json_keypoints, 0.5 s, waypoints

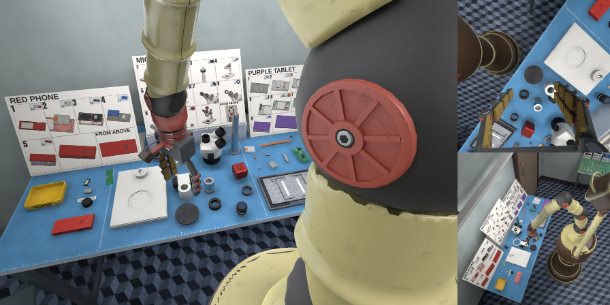R 423 215 172, 0 0 -100, 70 72 0, 94. Base. Camera -13 137 695, 72 -9 -69, -11 -99 1
{"arm": {"points": [422.1, 215.5, 292.0, 382.9, 174.6, 171.8, 462.2, 256.4, 172.1]}, "base": [0.0, 0.0, 0.000]}

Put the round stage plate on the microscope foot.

{"arm": {"points": [415.4, 220.0, 186.3, 376.5, 179.3, 66.0, 455.8, 261.1, 66.6]}, "base": [0.3, -0.2, 0.000]}
